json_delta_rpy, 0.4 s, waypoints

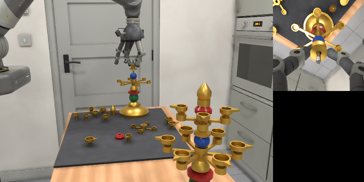R 655 144 269, 0 0 -100, -62 78 0, 30, tips 0 -27 176, 30 95 176, 0 26 178, -30 95 176. Base. Camera 616 -1077 438, 4 97 -25, 100 -5 -2

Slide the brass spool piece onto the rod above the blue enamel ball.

{"arm": {"position": {"x": -0.1, "y": -0.5, "z": -16.4}, "rotation": {"roll": 0.6, "pitch": -0.4, "yaw": 0.0}, "grip": 0.10, "thumb": {"thumb_x": 0.0, "thumb_y": 9.0, "thumb_z": -2.7}, "index": {"index_x": 0.0, "index_y": -0.1, "index_z": 0.1}, "middle": {"middle_x": 0.0, "middle_y": -14.6, "middle_z": -4.7}, "ring": {"ring_x": 0.0, "ring_y": 0.1, "ring_z": -0.1}}}
